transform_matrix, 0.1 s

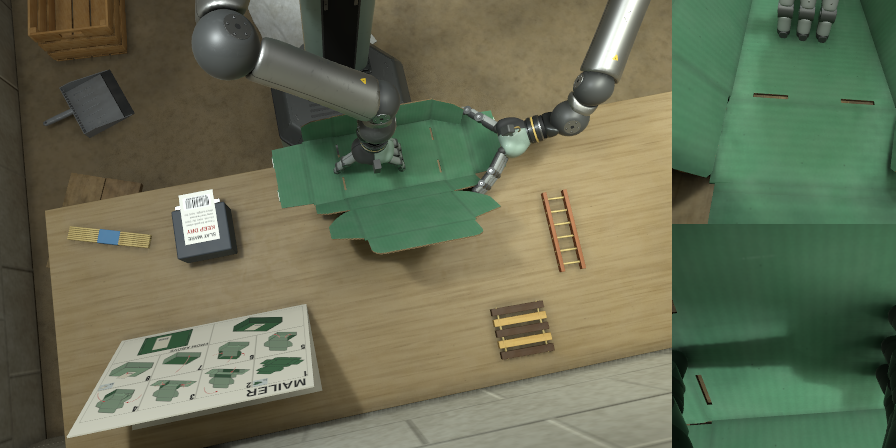R 496 -40 876, 2 1 -100, 1 100 1, 126, tips 0 -77 144, 23 75 146, 0 75 147, -23 74 146. L 517 182 894, -1 -86 -50, -100 1 0, 126, tips 0 103 125, 23 -100 130, 0 -102 129, -23 -101 129. Base. Camera 846 -193 2009, -19 4 -98, 19 98 0
right matrix: -1.000 0.012 0.020 0.496 0.012 1.000 0.010 -0.040 -0.020 0.010 -1.000 0.876; gripper: 0.126; thumb: 0.000 -0.077 0.144; index: 0.023 0.075 0.146; middle: 0.000 0.075 0.147; ring: -0.023 0.074 0.146
left matrix: -0.001 -1.000 -0.009 0.517 -0.503 0.008 -0.864 0.182 0.864 0.003 -0.503 0.894; gripper: 0.126; thumb: 0.000 0.103 0.125; index: 0.023 -0.100 0.130; middle: 0.000 -0.102 0.129; ring: -0.023 -0.101 0.129
base: 0.000 0.000 0.000

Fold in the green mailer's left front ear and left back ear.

right matrix: -1.000 0.009 0.011 0.491 0.009 1.000 0.004 -0.042 -0.011 0.004 -1.000 0.864; thumb: 0.000 -0.075 0.145; index: 0.023 0.073 0.147; middle: 0.000 0.074 0.147; ring: -0.023 0.073 0.147
left matrix: 0.001 -1.000 -0.007 0.517 -0.504 0.006 -0.864 0.181 0.864 0.005 -0.503 0.894; index: 0.023 -0.102 0.128; middle: 0.000 -0.102 0.128; ring: -0.023 -0.102 0.128
